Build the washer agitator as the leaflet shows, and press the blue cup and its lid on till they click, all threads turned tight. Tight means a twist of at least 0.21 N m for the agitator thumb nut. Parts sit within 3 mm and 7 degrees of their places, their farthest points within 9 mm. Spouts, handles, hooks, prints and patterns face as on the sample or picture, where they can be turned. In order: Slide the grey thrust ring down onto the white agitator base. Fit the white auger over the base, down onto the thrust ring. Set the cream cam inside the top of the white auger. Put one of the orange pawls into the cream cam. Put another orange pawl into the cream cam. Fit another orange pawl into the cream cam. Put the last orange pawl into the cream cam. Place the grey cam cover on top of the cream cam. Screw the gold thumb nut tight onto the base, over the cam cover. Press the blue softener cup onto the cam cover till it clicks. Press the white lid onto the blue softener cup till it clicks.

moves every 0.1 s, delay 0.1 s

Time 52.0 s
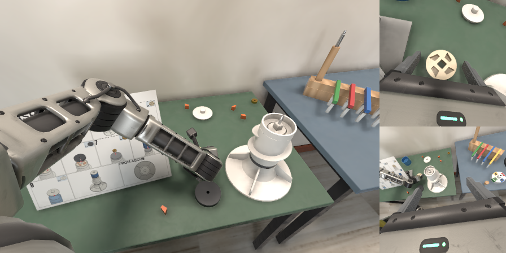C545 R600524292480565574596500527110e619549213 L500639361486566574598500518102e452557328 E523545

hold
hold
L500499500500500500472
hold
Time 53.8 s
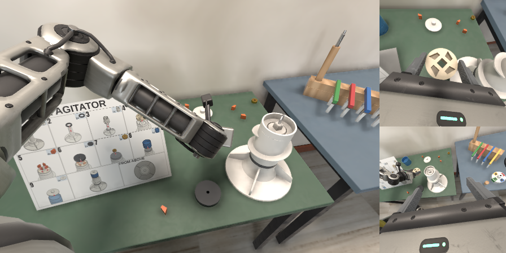C545 R600524292480564574596500527110e619549213 L516603355520566572597500474077e444535333 E523545

L526450487500519500500e494467498
L524451486500519500500e493466497
L521456487500517500500e493471496
L518463489500514500500e494477496
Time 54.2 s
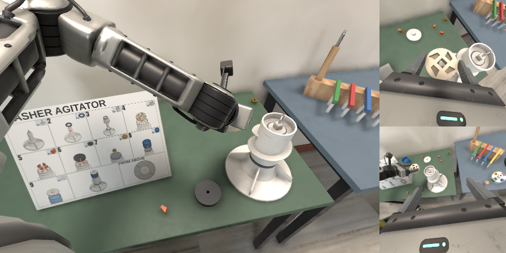C545 R600524292480564574596500527110e619549213 L527581349539566564585500448077e441521332 E523545

L513473491500511500500e496484496
L508480494500507500500
L504489497
L501497499500501500500
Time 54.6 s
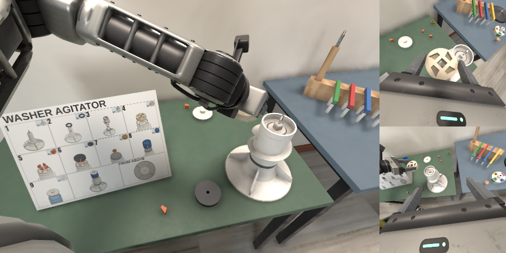C545 R600524292480564574596500527110e619549212 L532570345548566558577500436077e439513331 E523545

hold
hold
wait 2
L500501501
hold
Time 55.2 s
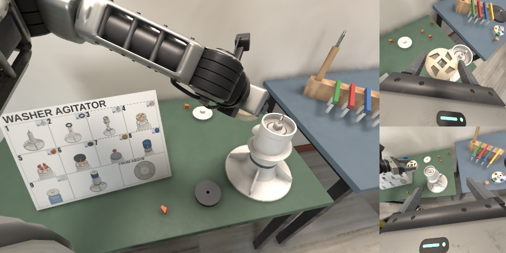C545 R600524292480565574596500527110e619549212 L532570345548566557576500436077e439512331 E523545

L500501500
hold
hold
hold
L511500500
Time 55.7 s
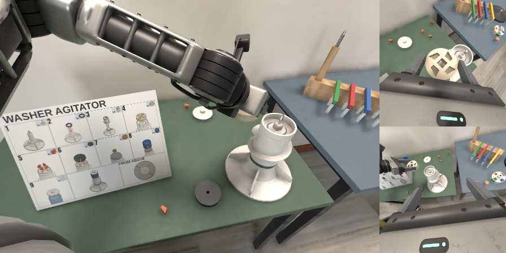C545 R600524292480564574596500527110e619549212 L532570345548566557576500436077e439512331 E523545

L522500500
L529500500
L532499500e532499499
L533499501e532500498
